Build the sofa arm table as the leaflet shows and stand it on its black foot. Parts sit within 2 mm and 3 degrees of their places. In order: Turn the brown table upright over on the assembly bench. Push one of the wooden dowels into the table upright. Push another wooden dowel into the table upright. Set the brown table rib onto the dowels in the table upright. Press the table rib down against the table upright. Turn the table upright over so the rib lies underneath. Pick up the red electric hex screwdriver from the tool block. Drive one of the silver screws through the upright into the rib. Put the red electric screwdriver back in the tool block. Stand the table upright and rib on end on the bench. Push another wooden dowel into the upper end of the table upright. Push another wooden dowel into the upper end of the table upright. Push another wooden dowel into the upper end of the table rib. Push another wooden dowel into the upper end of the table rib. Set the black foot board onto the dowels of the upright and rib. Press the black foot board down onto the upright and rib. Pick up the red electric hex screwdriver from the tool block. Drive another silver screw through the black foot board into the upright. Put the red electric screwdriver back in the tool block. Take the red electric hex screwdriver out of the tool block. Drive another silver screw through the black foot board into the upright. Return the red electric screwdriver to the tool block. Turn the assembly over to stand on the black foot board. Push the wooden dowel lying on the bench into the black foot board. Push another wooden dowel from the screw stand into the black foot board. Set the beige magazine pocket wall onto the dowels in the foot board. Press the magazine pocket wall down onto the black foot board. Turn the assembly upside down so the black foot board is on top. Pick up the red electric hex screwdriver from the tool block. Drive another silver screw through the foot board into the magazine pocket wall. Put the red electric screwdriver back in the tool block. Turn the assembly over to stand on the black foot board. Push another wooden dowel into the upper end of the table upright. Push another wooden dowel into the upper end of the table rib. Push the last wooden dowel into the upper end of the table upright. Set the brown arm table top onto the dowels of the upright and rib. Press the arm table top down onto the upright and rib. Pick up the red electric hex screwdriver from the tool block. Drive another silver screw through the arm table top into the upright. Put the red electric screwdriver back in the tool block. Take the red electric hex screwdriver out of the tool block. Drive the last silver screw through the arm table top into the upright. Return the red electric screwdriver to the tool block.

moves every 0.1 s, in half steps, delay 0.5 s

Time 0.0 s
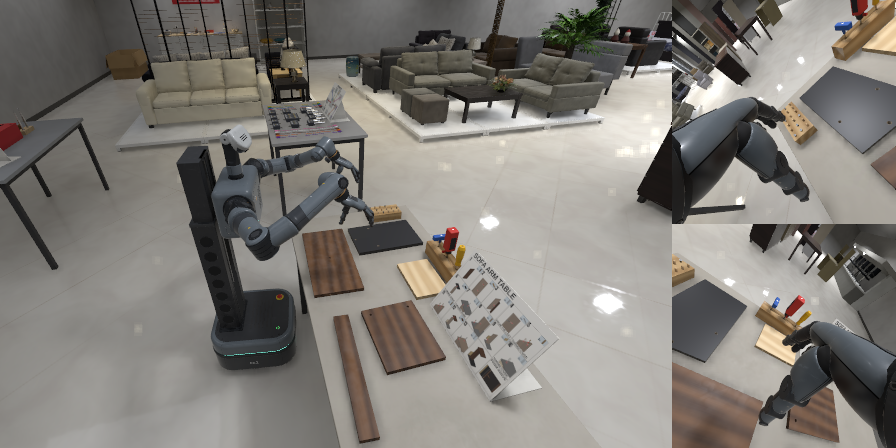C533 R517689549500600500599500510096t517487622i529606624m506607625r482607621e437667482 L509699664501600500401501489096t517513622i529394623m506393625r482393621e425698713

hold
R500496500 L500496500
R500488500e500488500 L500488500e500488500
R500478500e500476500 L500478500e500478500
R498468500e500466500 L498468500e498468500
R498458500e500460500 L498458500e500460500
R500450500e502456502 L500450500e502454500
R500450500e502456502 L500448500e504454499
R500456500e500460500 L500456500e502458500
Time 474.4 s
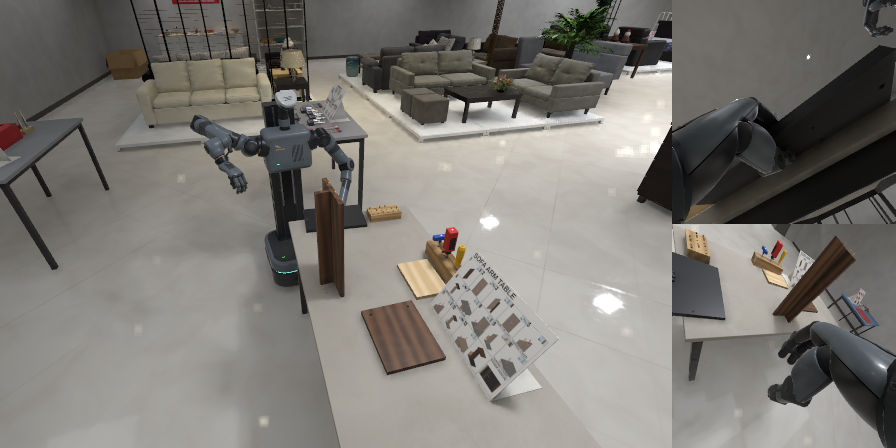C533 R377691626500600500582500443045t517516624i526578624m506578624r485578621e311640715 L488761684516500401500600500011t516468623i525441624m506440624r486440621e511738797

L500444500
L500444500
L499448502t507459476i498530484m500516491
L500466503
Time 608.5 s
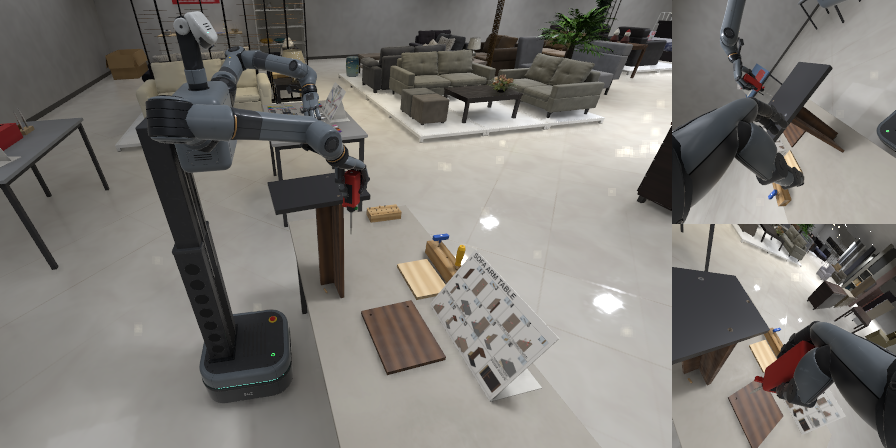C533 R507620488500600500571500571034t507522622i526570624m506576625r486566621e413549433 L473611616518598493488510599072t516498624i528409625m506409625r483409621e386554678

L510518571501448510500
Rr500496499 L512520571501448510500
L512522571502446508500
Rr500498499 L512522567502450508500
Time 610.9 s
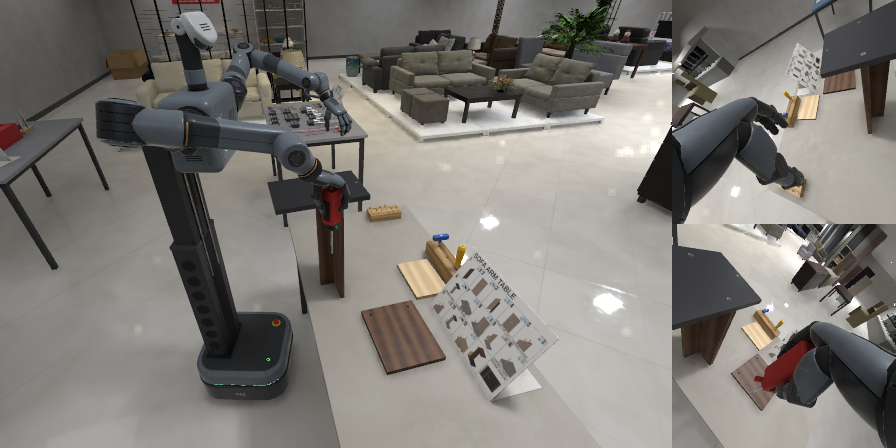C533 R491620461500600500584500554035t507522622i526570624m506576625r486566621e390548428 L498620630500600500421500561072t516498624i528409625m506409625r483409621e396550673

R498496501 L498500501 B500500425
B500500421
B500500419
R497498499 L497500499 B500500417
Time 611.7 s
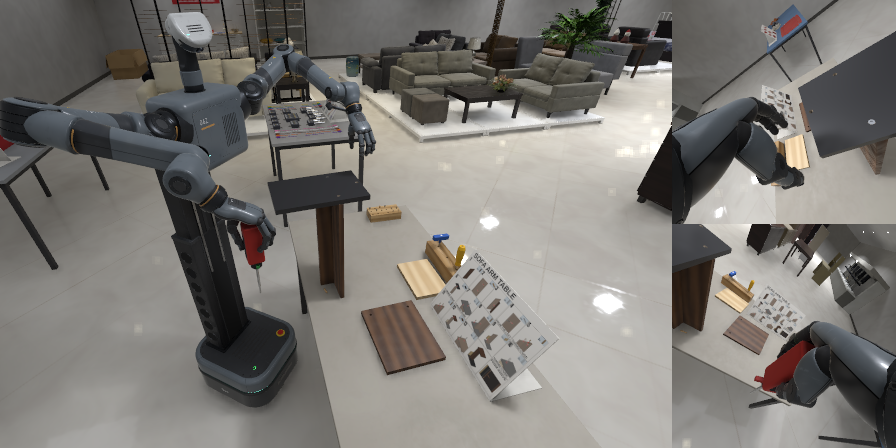C533 R444620420500600500599500514035t507522622i526570624m506576625r486566621e339548431 L520620571500600500453500588072t516498624i528409625m506409625r483409621e443550653

B500500415
B500500415
B500500415
B500500417
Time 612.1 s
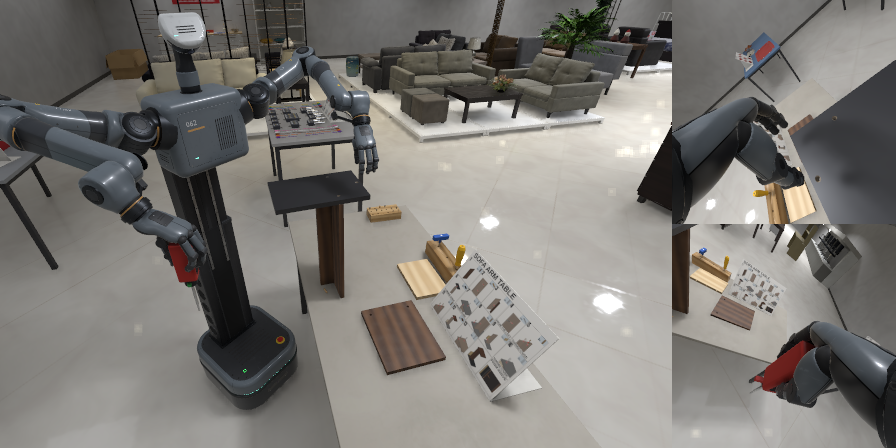C533 R408620406500600500599500489035t507522622i526570624m506576625r486566621e310548443 L520620532500600500476500597072t516498624i528409625m506409625r483409621e467550632

B500500421
B500500423
B500500425
R501496502 B500500428
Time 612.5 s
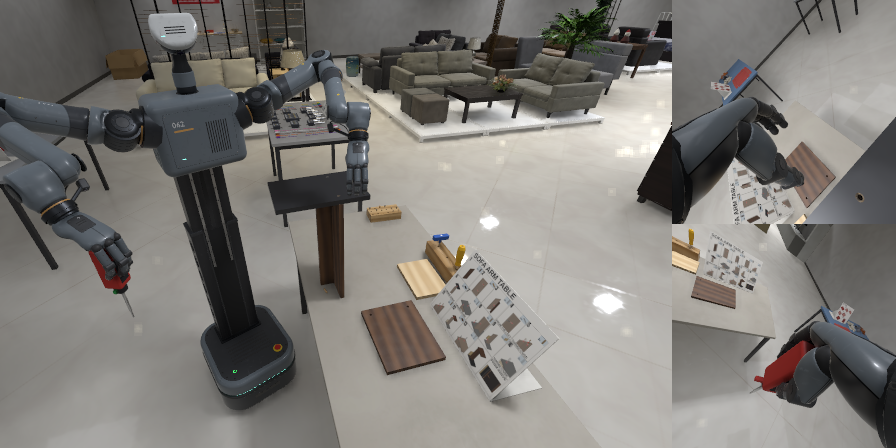C533 R365620401500600500592500460035t507522622i526570624m506576625r486566621e279548468 L508620490500600500505500600072t516498624i528409625m506409625r483409621e488550597

B500500432
B500500436
B500500440
B500500445
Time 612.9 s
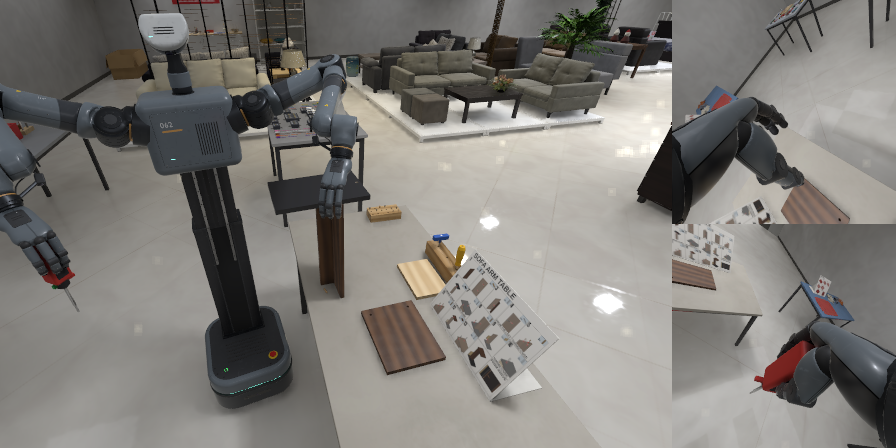C533 R334620406500600500582500442035t507522622i526570624m506576625r486566621e266548486 L493620463500600500526500597072t516498624i528409625m506409625r483409621e494550576

B500500449
L504498504 B500500455
B500500460
R504496500 L502500502 B500500465
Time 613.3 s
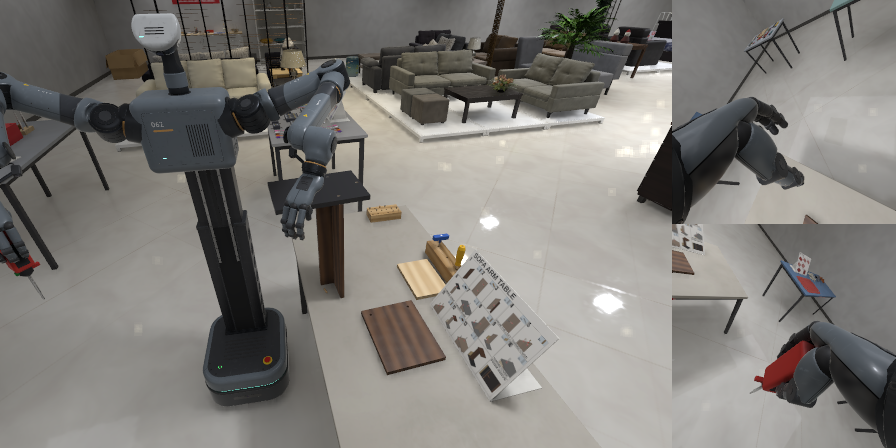C533 R305620417500600500568500427035t507522622i526570624m506576625r486566621e255548510 L473620440500600500545500589072t516498624i528409625m506409625r483409621e497550550

B500500470
B500500477
B500500482
R504498499 L504500501 B500500488
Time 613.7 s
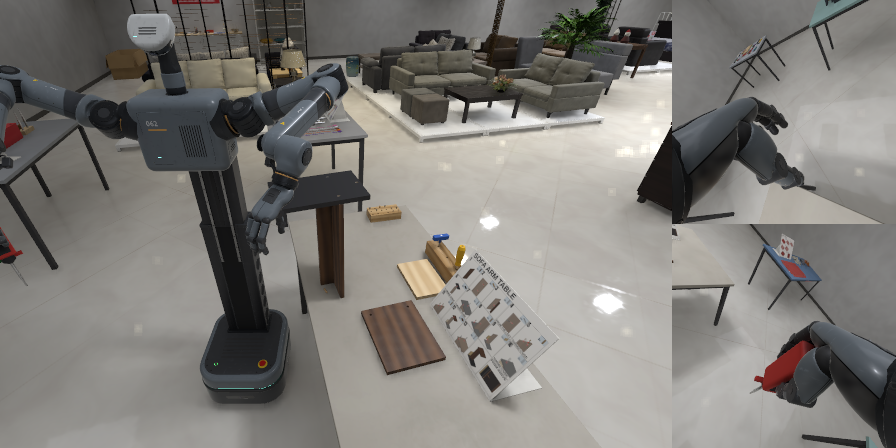C533 R286620429500600500556500417035t507522622i526570624m506576625r486566621e250548529 L455620427500600500558500581072t516498624i528409625m506409625r483409621e495550530

B500500493
hold
B503500502
B508500504
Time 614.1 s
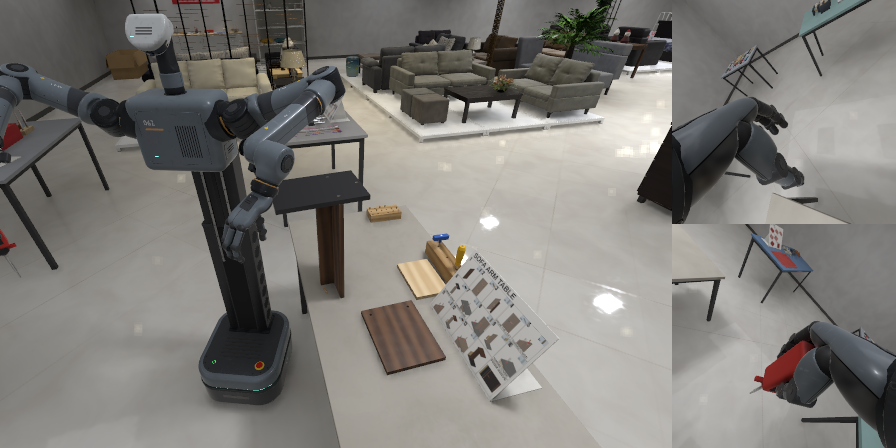C533 R276620436500600500549500413035t507522622i526570624m506576625r486566621e248548540 L444620420500600500565500576072t516498624i528409625m506409625r483409621e493550519

B512500506
Rt513546480 B515500508
B519500510
R500498498 B523500512
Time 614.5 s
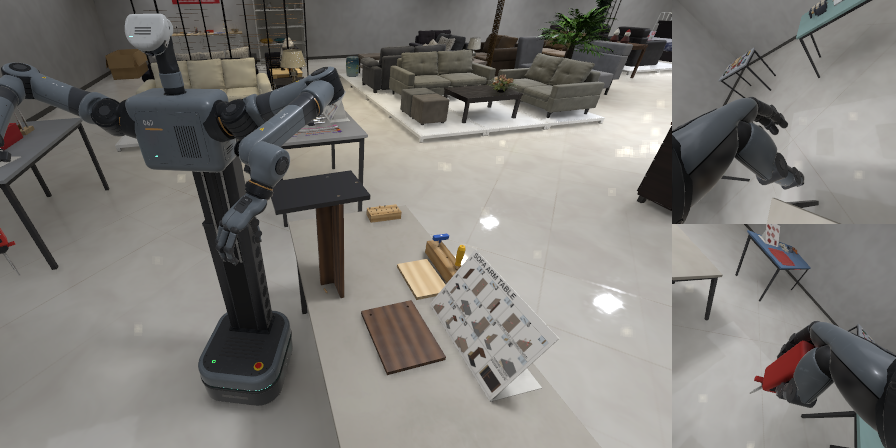C533 R274620438500600500547500412035t507522622i526570624m506576625r486566621e248549543 L442620419500600500566500575072t516498624i528409625m506409625r483409621e492550516

B527500513
Rr500498499 B530500515
B534500516
B537500518
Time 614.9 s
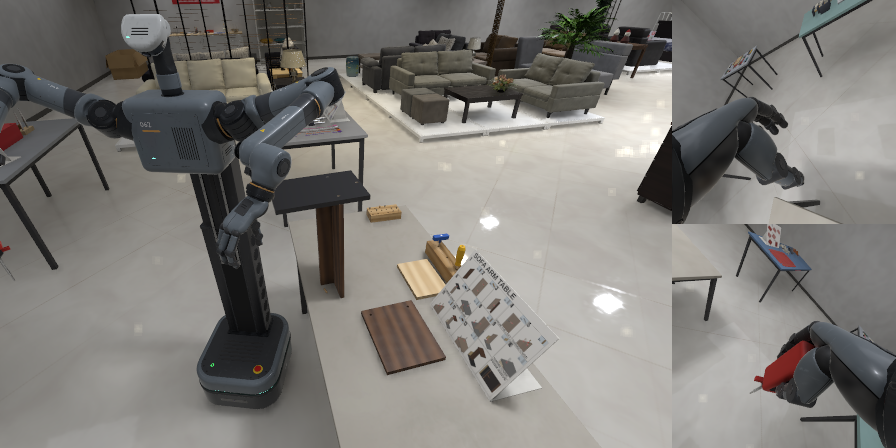C533 R276620430500600500549500413035t508522622i526570624m506576625r486565621e248549537 L444620414500600500565500576072t516498624i528409625m506409625r483409621e492550513

Rt511546480r501495499 B541500519
R502500498500498500500 B544501521
R504498497 L502500500 B547501523
Rr500498499 B550501523
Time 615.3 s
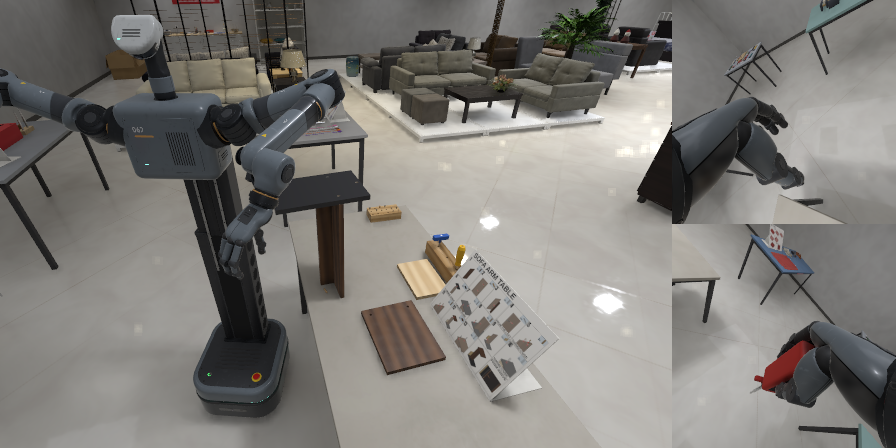C533 R279620415500600500552500415035t508522622i526571624m506576625r486565621e247548521 L448620405500600500562500579072t516498624i528409625m506409625r483409621e492550506

B554501523
B556501525
Rr501494498 B558501527
B560502528
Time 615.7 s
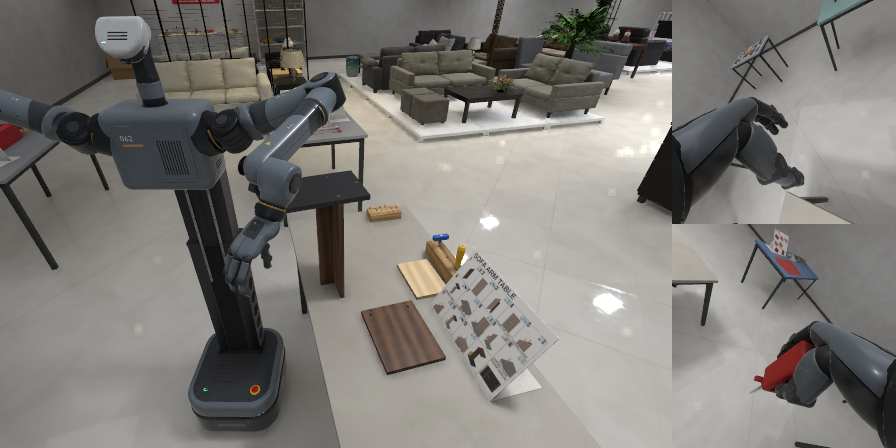C533 R286620391500600500558500419035t508522622i526570624m506576625r486565621e247548496 L455620392500600500557500582072t516498624i528409625m506409625r483409621e493550495

B562502528
B565502528
B566502528
L502502500 B568502530
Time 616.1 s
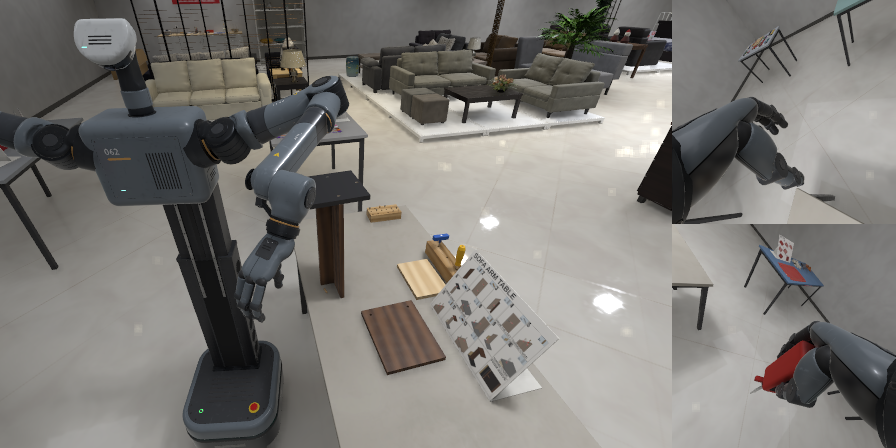C533 R296620361500600500564500423035t507522622i526570624m506576625r486566621e250549464 L465620375500600500551500586072t516498624i528409625m506409625r483409621e495550481

B570502531
B570502531
B571502532
B572502533
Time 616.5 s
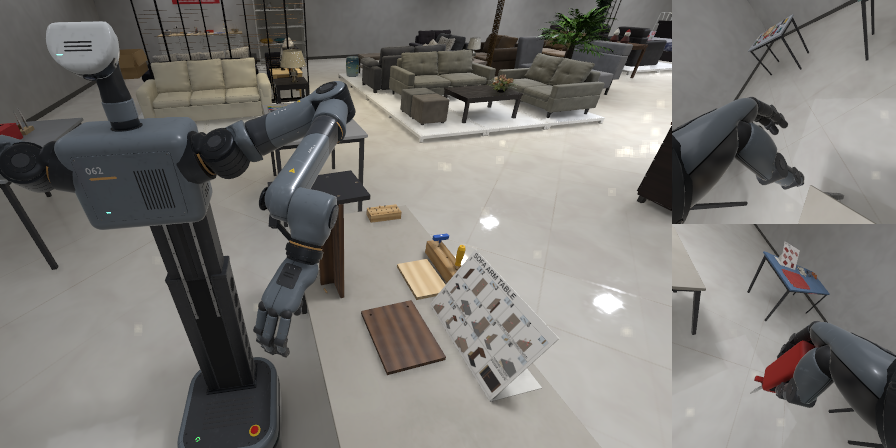C533 R311620327500600500570500429035t507522622i526570624m506576625r486565621e256549426 L478620355500600500543500590072t516498624i528409625m506409625r483409621e498550464

B573502533
B573503533
B574503533
B573502531
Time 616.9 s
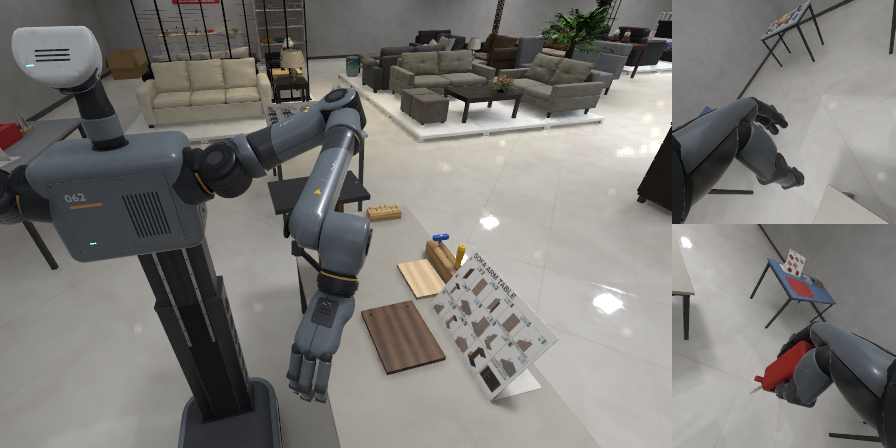C533 R331620291500600500577500436035t507522622i526570624m506576625r486565621e266549385 L494620336500600500534500594072t516498624i528409625m506409625r483409621e504550446

B573502529
B573502532
B571503534
B571503532
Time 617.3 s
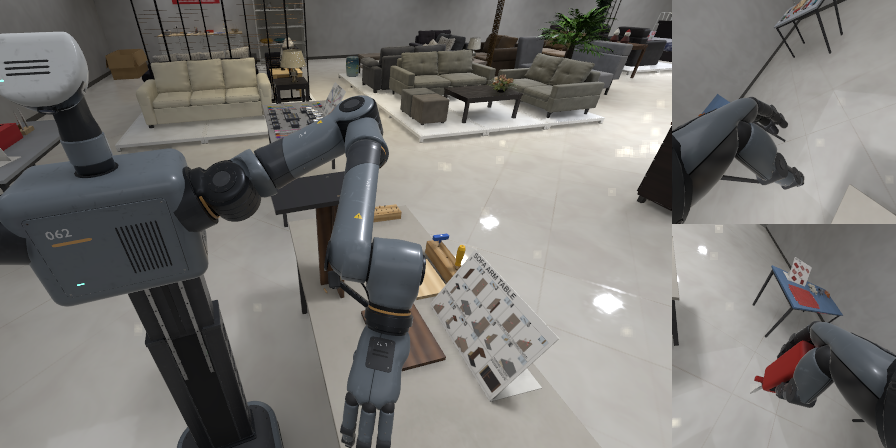C533 R356620256500600500583500445035t507522622i526570624m506576625r486565621e282549343 L514620318500600500524500597072t516498624i528409625m506409625r483409621e512550428

B569502530
B568502528
B567502529
B566502530
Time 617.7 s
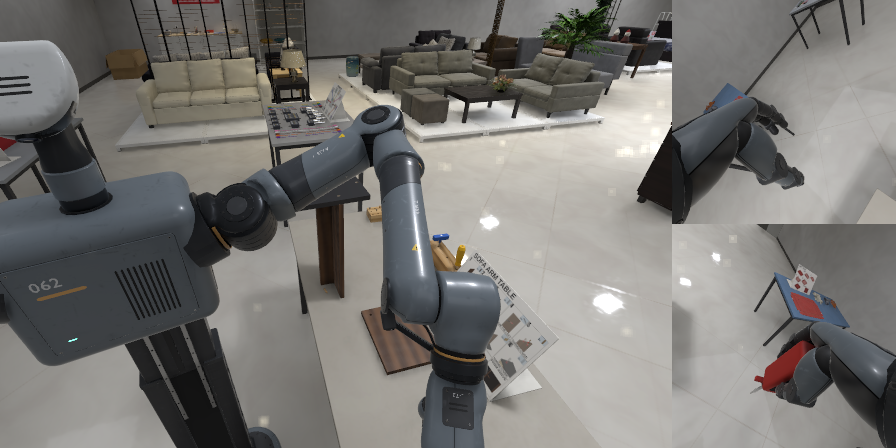C533 R387620220500600500589500454035t507522622i526570624m506576625r486565621e307549293 L537620298500600500513500599072t516498624i528409625m506409625r483409621e524550407

B564502528
B561502527
B558502525
B556502524
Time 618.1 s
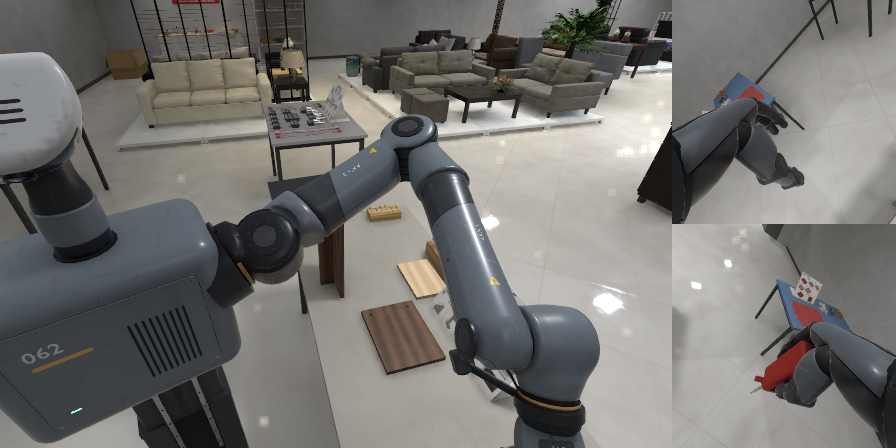C533 R417620193500600500593500463035t507522622i526570624m506576625r486565621e329549258 L558620285500600500504500600072t516498624i528409625m506409625r483409621e535550392

B554501523
B552501522
B549501521
B546501521
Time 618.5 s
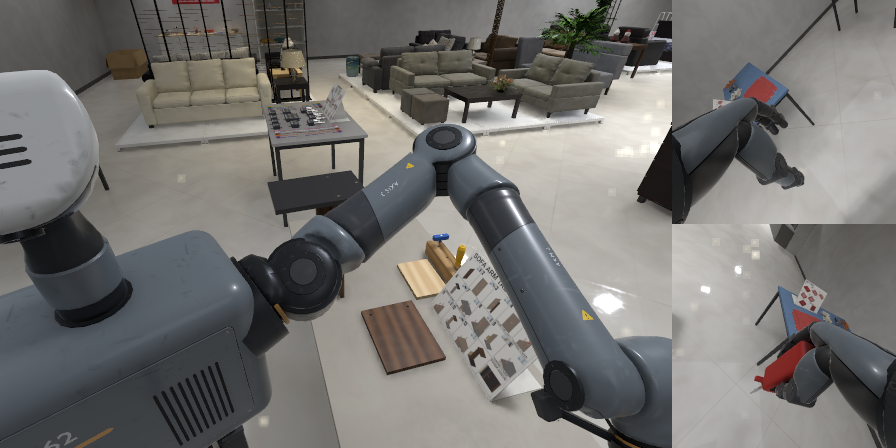C533 R442620173500600500595500470035t507522622i526570624m506576625r486565621e347549234 L576620276500600500496500600072t516498624i528409625m506409625r483409621e544550382

B542501519
R496496505 L498498503 B539501517
B536501516
L498498503 B531501513
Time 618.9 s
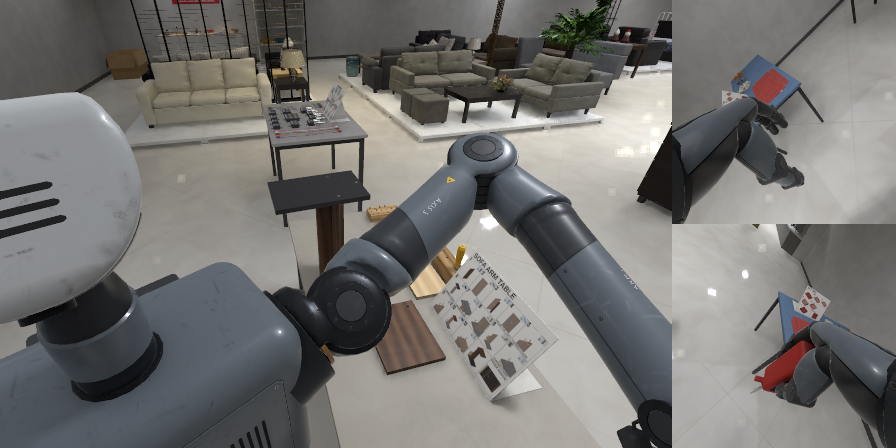C533 R470620154500600500597500478035t507522622i526570624m506576625r486565621e374549204 L596620267500600500488500599072t516498624i528409625m506409625r483409621e557550369

B528501511
B525501510
B521501508
B517501507
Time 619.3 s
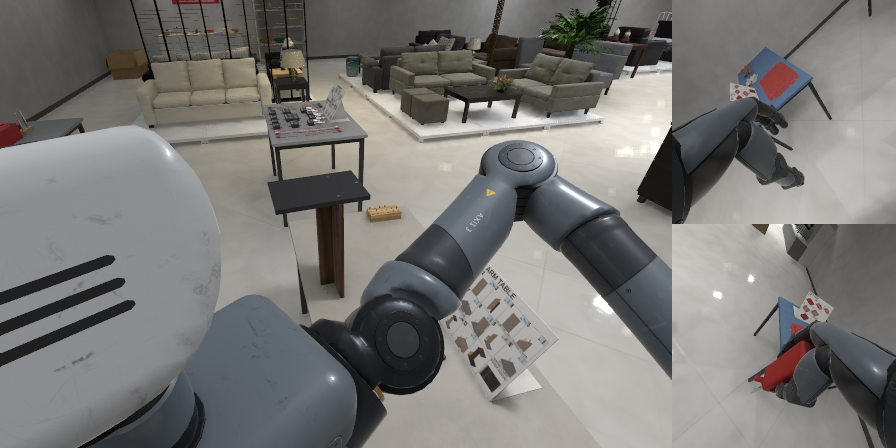C533 R489620144500600500598500483035t507522622i526570624m506576625r486565621e388549191 L609620263500600500483500599072t516498624i528409625m506409625r483409621e563550363

B513500505
B509500504
B505500504
hold
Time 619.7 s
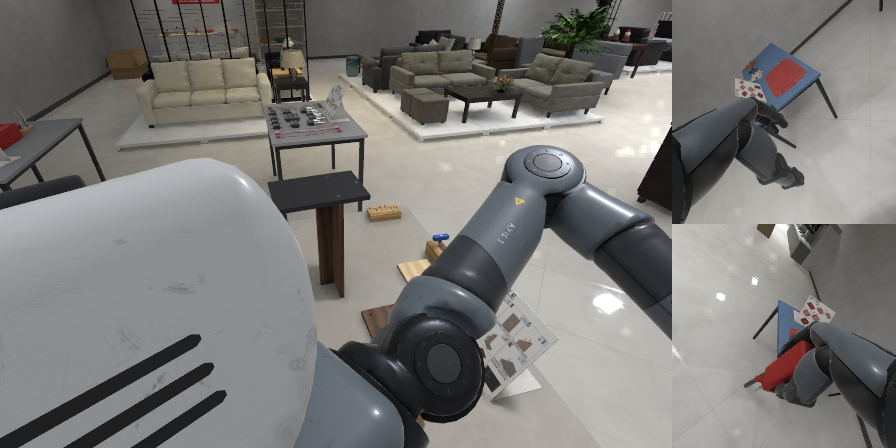C533 R504620136500600500599500487035t507522622i526570624m506576625r486565621e403549177 L619620260500600500479500598072t516498624i528409625m506409625r483409621e570550357

B502500504
B505500505
B508501508
B511501509
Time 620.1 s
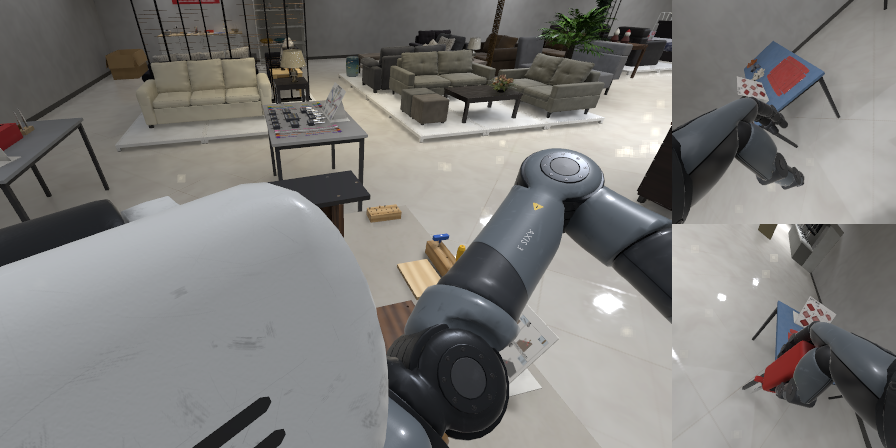C533 R508620133500600500599500487035t507522622i526570624m506576625r486565621e407549174 L622620258500600500478500598072t516498624i528409625m506409625r483409621e573550355

R506500497 B515501510
Rm500479493r501495499 B518501510
B521501512
B524501513
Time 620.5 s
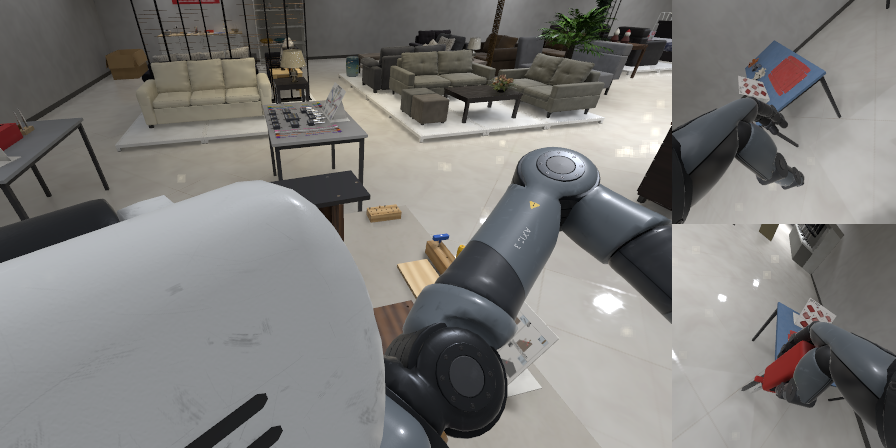C533 R510620133500600500599500489035t507522622i526570624m506576625r486565621e409548173 L623620259500600500477500597072t516498624i528409625m506409625r483409621e573550355

Rr500497499 B527501516
B530501518
B533501520
B535501521
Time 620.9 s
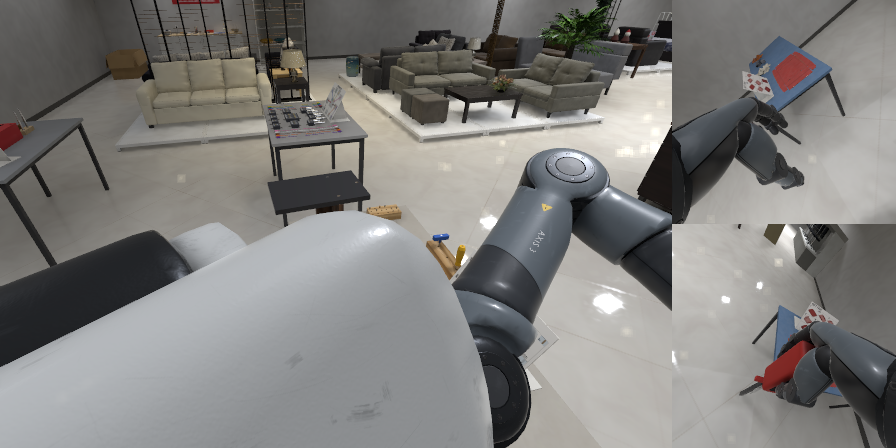C533 R524620129500600500600500493035t507522622i526570624m506576625r486565621e421549164 L630620261500600500473500596072t516498624i528409625m506409625r483409621e576550355

B538501523
B541501526
R501498502 L500500503 B544501528
B546501530
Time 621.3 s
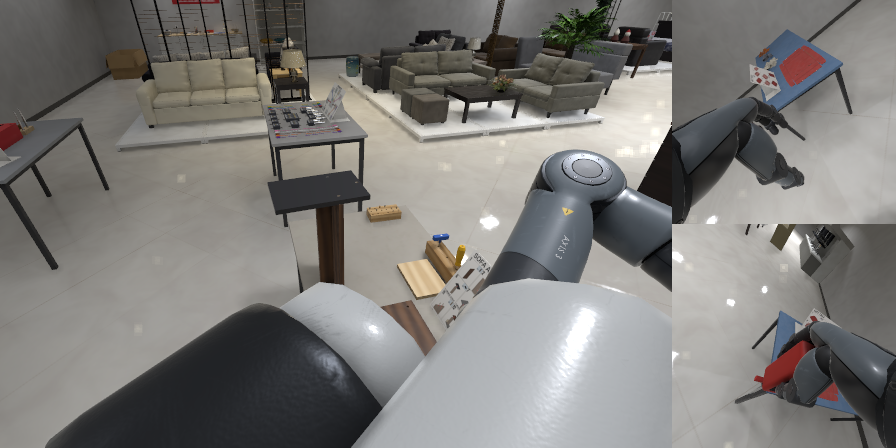C533 R543620124500600500600500500035t507522622i526570624m506576625r486566621e439549152 L641620262500600500466500594072t516498624i528409625m506409625r483409621e580550353

R504498502 B548501532
B552501535
B554501537
B555502539
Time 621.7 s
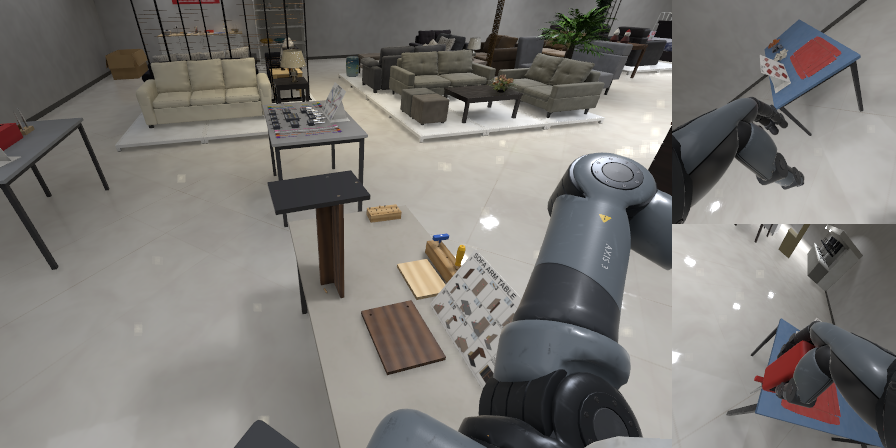C533 R570620119500600500600500508035t507522622i526570624m506576625r486566621e464549138 L656620265500600500458500591072t516498624i528409625m506409625r483409621e588550350

B557502541
B559502542
B561502542
B563502545
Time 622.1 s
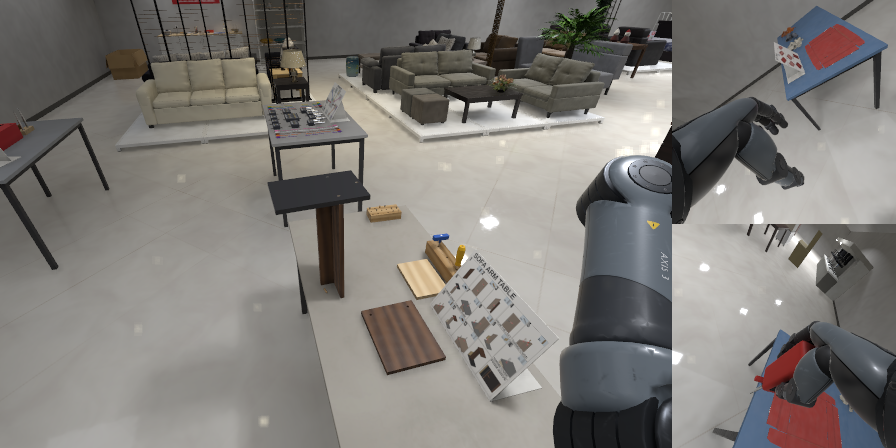C533 R600620117500600500598500517035t507522622i526570624m506576625r486566621e487549127 L671620270500600500450500587072t516498624i528409625m506409625r483409621e594550348

B564503546
B566503547
B567503547
R501496504 B568503547
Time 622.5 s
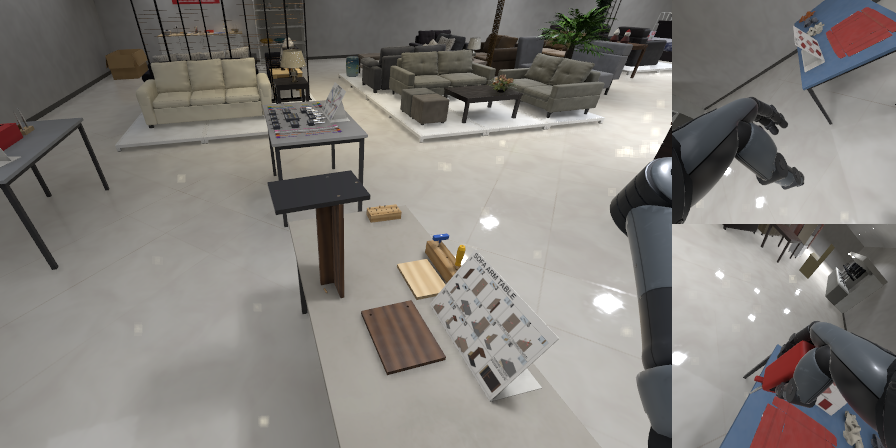C533 R639620118500600500595500530035t507522622i526570624m506576625r486566621e526549114 L691620279500600500440500580072t516498624i528409625m506409625r483409621e605550347

B570503549
B571503550
B571504550
B572504552
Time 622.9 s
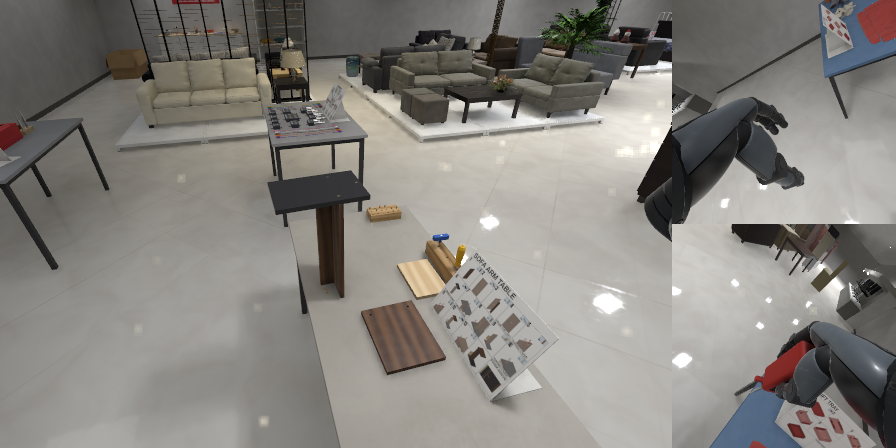C533 R684620125500600500590500543035t507522622i526570624m506576625r486566621e571549105 L712620292500600500429500570072t516498624i528409625m506409625r483409621e616550347

B573504550
B573504549
L498500504 B574504551
B574504551
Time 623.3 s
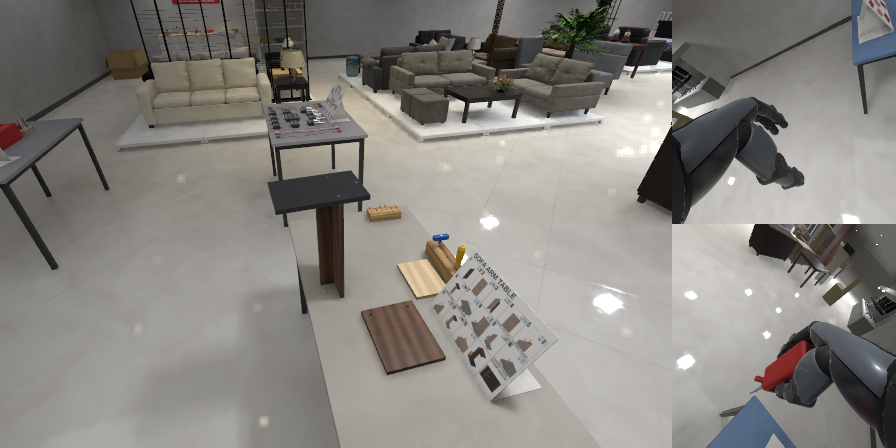C533 R735620142500600500581500558035t507522622i526570624m506576625r486566621e634549104 L733620311500600500418500557072t516498624i528409625m506409625r483409621e631550349

B574504551
B573504551
B572504550
B572504549
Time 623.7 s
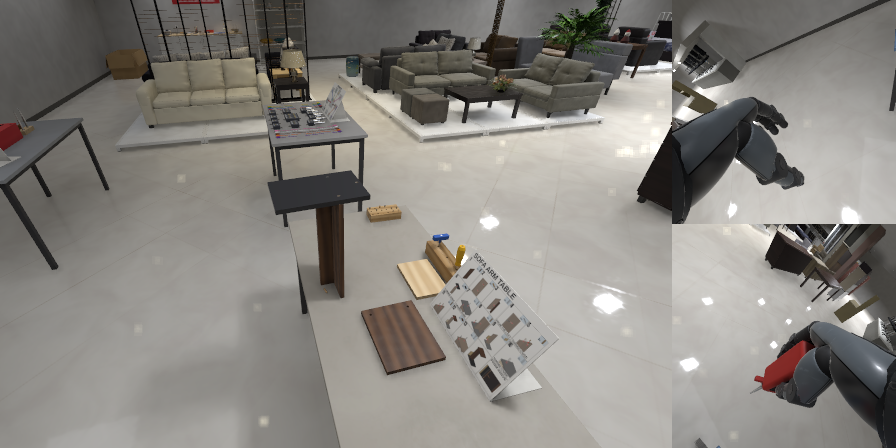C533 R779620166500600500571500570035t507522622i526570624m506576625r486566621e685549111 L751620332500600500410500543072t516498624i528409625m506409625r483409621e644550353

B572503548
B572503547
B571503548
B570503549
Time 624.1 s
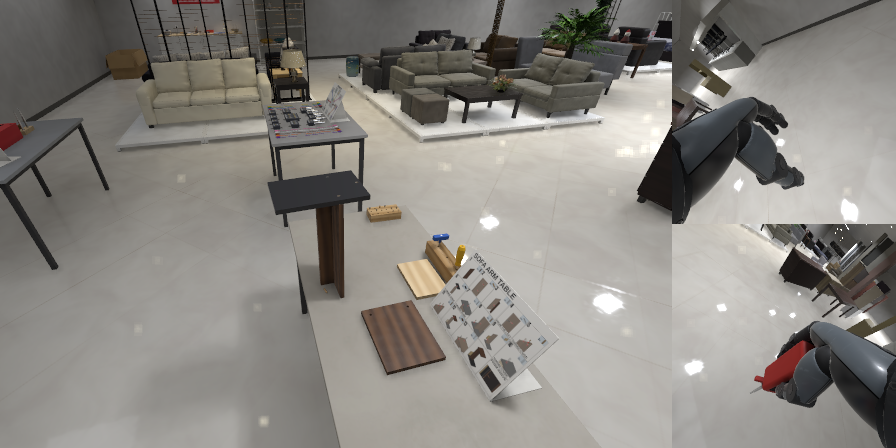C533 R815620193500600500560500580035t507522622i526570624m506576625r486566621e723549123 L763620353500600500404500530072t516498624i528409625m506409625r483409621e653550358

B569503547
B567503546
B566503545
B565503544
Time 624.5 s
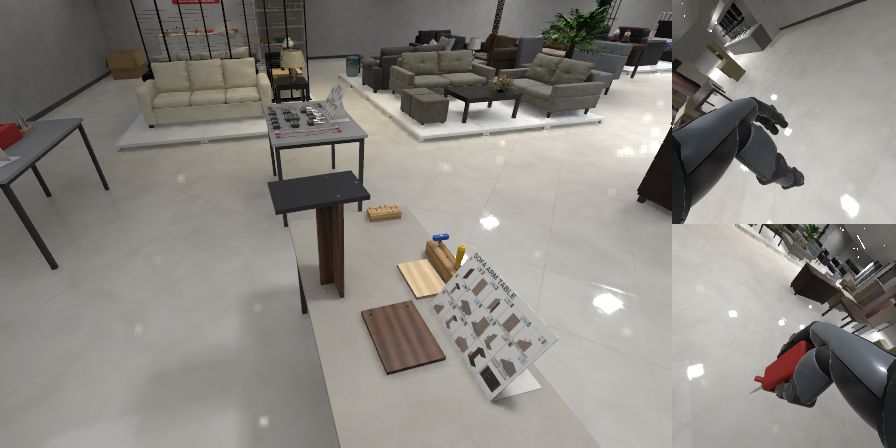C533 R849620227500600500547500588035t507522622i526570624m506576625r486566621e770549144 L773620378500600500401500514072t516498624i528409625m506409625r483409621e664550366

B563503543
B561503542
B560502540
B558502538
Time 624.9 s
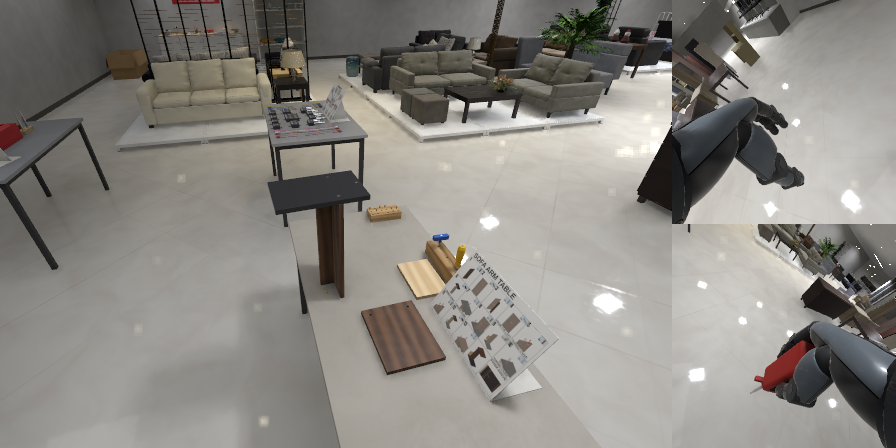C533 R877621266500600500533500594035t507522622i526570624m506576625r486566621e811549172 L779620403500600500400500499072t516498624i528409625m506409625r483409621e672550374

B555502537
B554502538
B551502534
B550502533
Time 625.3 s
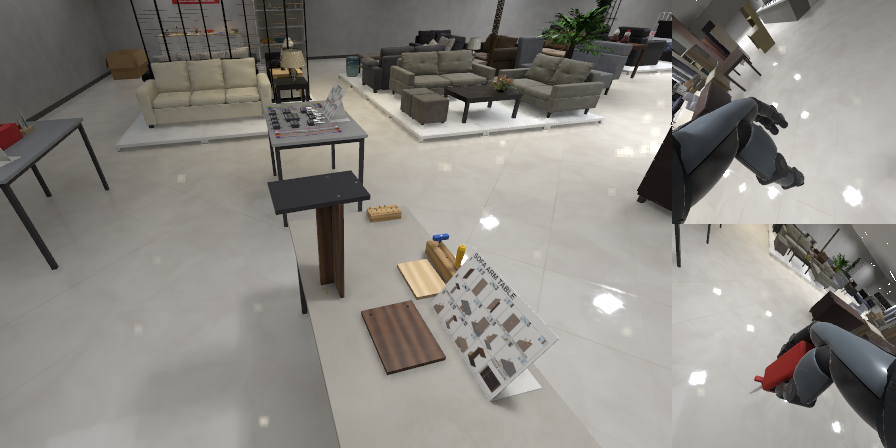C533 R897620304500600500520500598035t507522622i526570624m506576625r486566621e845549203 L780620427500600500401500485072t516498624i528409625m506409625r483409621e679550383

B547501531
B544501529
B541501528
B539501527
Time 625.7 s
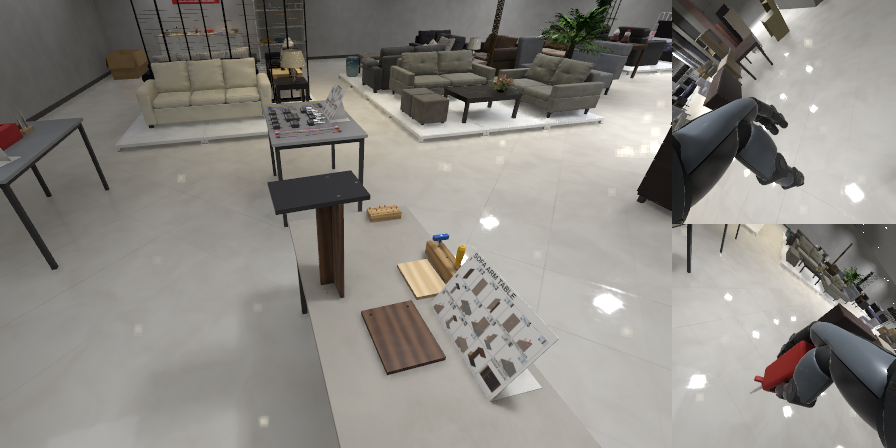C533 R910620339500600500508500600035t507522622i526570624m506576625r486566621e871549233 L779620447500600500404500474072t516498624i528409625m506409625r483409621e684550392

R496496495 L497498497 B536501524
B534501522
B531501521
B528501518
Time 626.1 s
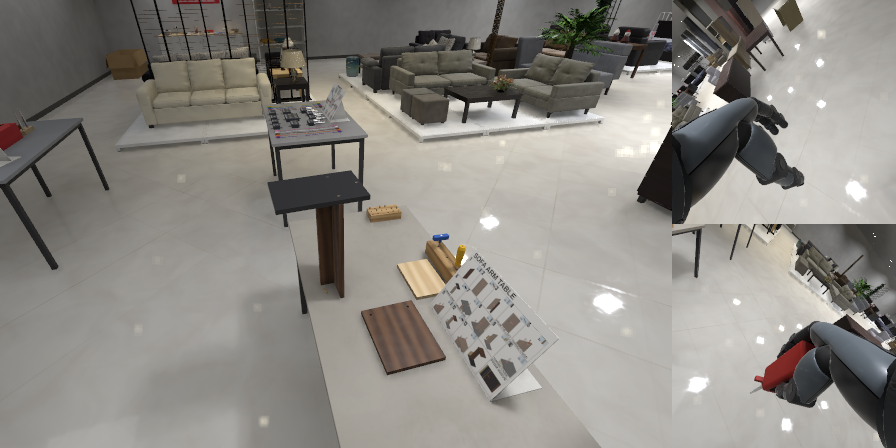C533 R918620370500600500498500600035t507522622i526570624m506576625r486566621e890549261 L777620465500600500407500464072t516498624i528409625m506409625r483409621e688550400

B525500516
B522500513
L499498496 B519500512
B516500511
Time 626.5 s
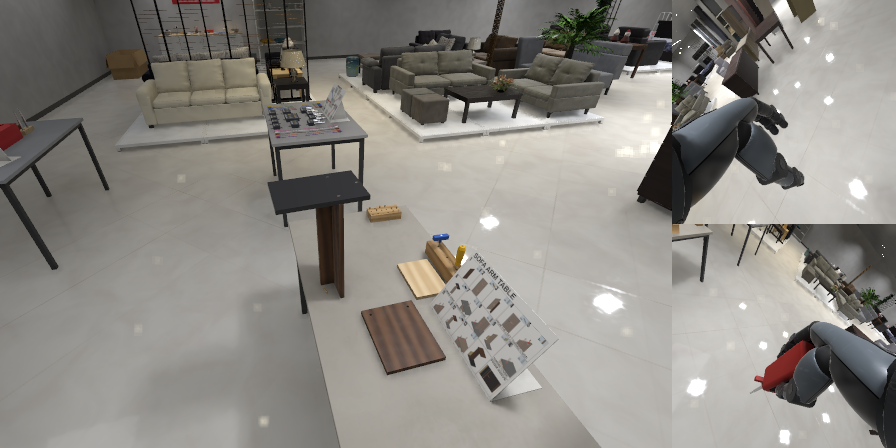C533 R921620394500600500490500599035t507522622i526570624m506576625r486566621e903549284 L773620477500600500410500457072t516498624i528409625m506409625r483409621e690550406

B513500509
B509500508
Rt511545481i498472489m500479492r501496499 B506500506
B503500505
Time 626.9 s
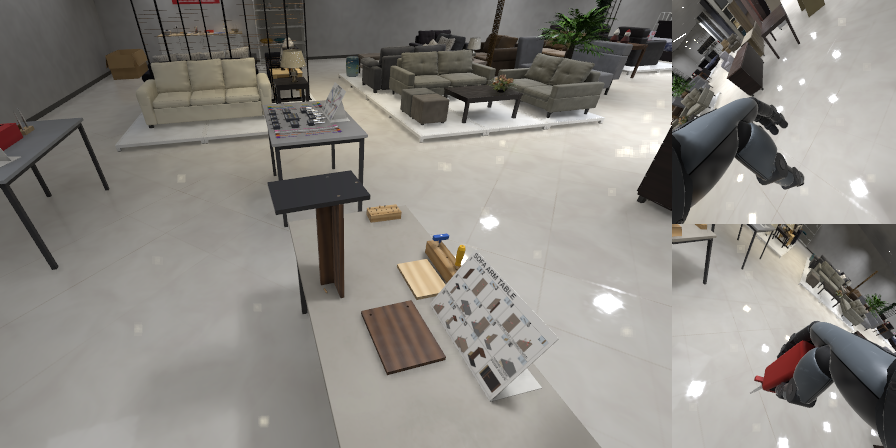C533 R923620410500600500485500599035t507522622i526570624m506576625r486566621e910549300 L771620486500600500412500453072t516498624i528409625m506409625r483409621e691550411

hold
R500496496
hold
hold
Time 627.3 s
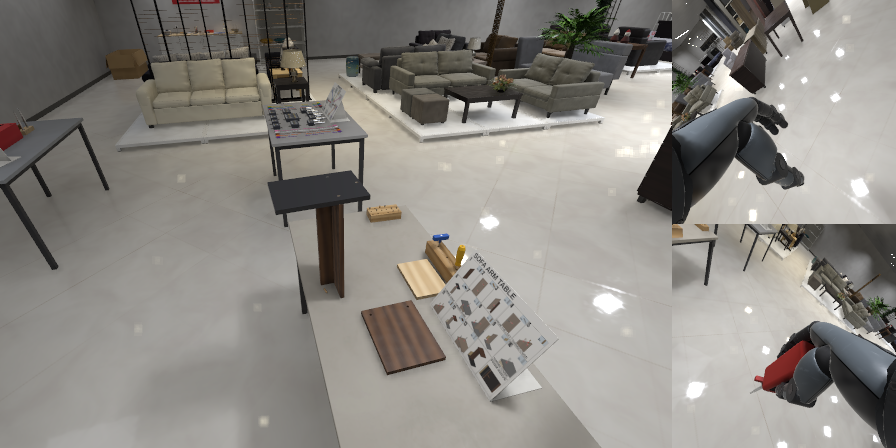C533 R923621418500600500483500599035t507522622i526570624m506576625r486566621e914549309 L771620490500600500413500451072t516498624i528409625m506409625r483409621e692550414

hold
hold
hold
hold
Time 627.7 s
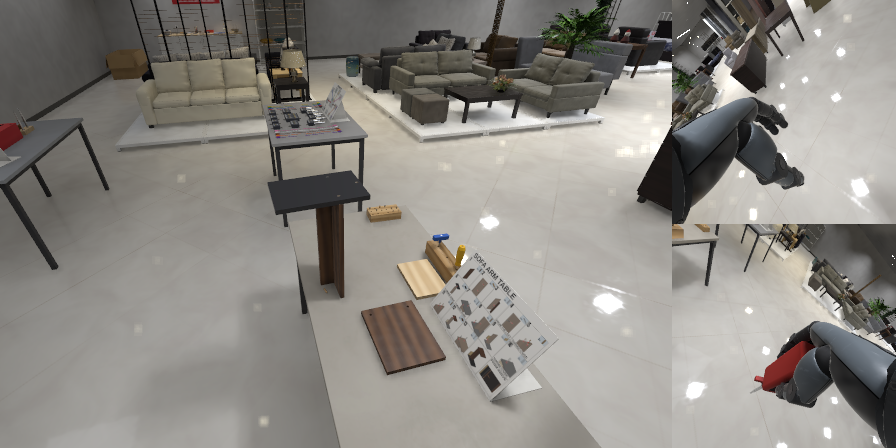C533 R923620418500600500482500598035t507522622i526570624m506576625r486565621e914549310 L770620490500600500413500450072t516498624i528409625m506409625r483409621e692550414

hold
E508498
E528494
E558487
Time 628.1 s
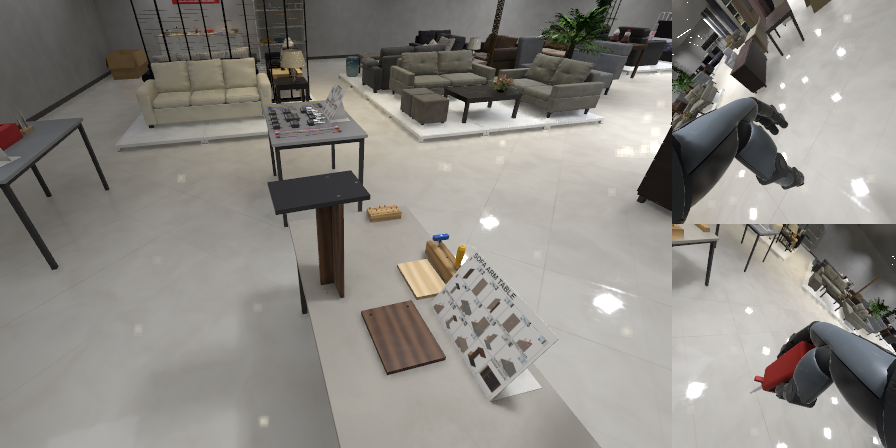C533 R923620419500600500482500598035t507522622i526570624m506576625r486565621e914549310 L770620490500600500413500450072t516498624i528409625m506409625r483409621e692550414

E589480
E617473
E638468
E652465
E656465
